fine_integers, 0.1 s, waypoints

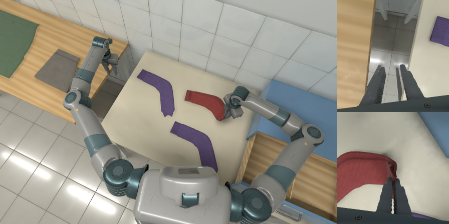R 571 -188 82, 0 0 -100, -85 -52 0, 5. L 701 552 113, 0 0 -100, 9 -100 0, 36. Base. Camera 17 47 1264, 39 8 -92, 21 -98 0
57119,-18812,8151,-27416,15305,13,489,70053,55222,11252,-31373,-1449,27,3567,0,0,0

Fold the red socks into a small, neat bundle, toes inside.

59546,-15904,10193,-28861,13759,386,0,70059,55181,11233,-31383,-1406,-20,3567,0,0,0
